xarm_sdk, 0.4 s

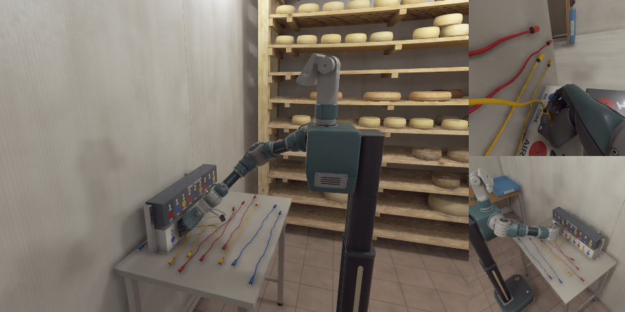R 665 -49 35, 68 -5 -73, 9 100 1, 1, tips 21 35 107, 19 58 107, 7 45 62, -10 43 56, -22 42 51. Base. Camera 121 1009 733, 24 -93 -27, -97 -25 -2
arm.set_servo_cartesian([664.7, -49.2, 34.9, 179.5, 43.1, 174.8])
arm.set_gripper_position(12)
arm.move_thumb(20.7, 35.5, 106.7)
arm.move_index(18.6, 58.4, 107.1)
arm.move_middle(6.8, 45.2, 62.4)
arm.move_ring(-9.9, 43.3, 56.0)
arm.move_little(-21.7, 41.8, 50.9)
base.move(0.0, 0.0, 0.0)

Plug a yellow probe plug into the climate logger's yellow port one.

arm.set_servo_cartesian([665.5, -49.9, 33.7, 179.7, 43.2, 174.6])
arm.set_gripper_position(30)
arm.move_thumb(20.6, 34.2, 106.9)
arm.move_index(18.5, 60.1, 107.2)
arm.move_middle(6.7, 45.2, 62.3)
arm.move_ring(-10.0, 43.4, 55.7)
arm.move_little(-21.3, 41.9, 51.0)
base.move(0.5, 0.0, 0.0)
